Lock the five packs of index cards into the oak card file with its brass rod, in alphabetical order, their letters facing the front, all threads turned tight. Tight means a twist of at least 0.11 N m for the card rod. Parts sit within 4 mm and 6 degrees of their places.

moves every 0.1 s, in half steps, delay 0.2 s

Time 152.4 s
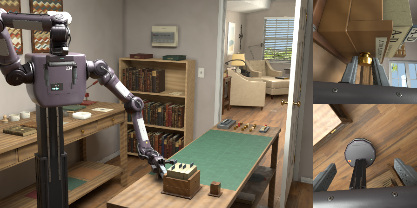C511 R395557667500600500417500445110e320487687 L514681715530513405493402484025e466605803

L498496499509498496500
L501498498531498485500
L500500500552500476500
L502502501567500468500
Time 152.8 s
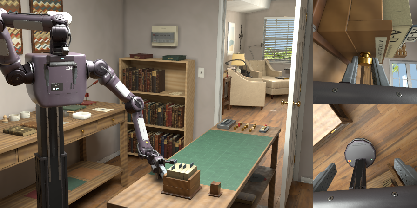C511 R395557668500600500417500445110e320487687 L514681715531518407490403478024e471599806

L501502503576500464500
L501502503584500459500
L500502504589500458500
L500504504594500458500
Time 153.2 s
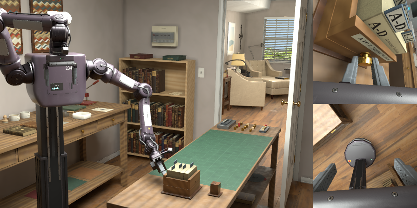C511 R395557668500600500417500445110e320487687 L514682716541555427468434432024e481581810

L501502507595502456500
L502500505596502454500e495544401
L502498505596502454500
L502496505593502455500
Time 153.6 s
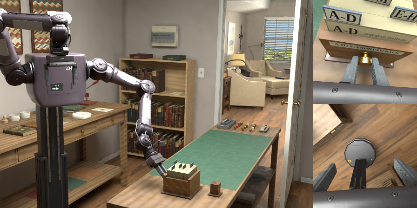C511 R395557667500600500417500445110e320487687 L515682717564573476458508410024e482585796

L503496504589502458500
L502496505585502462500
L501496503576502464500
L501496503570502468500
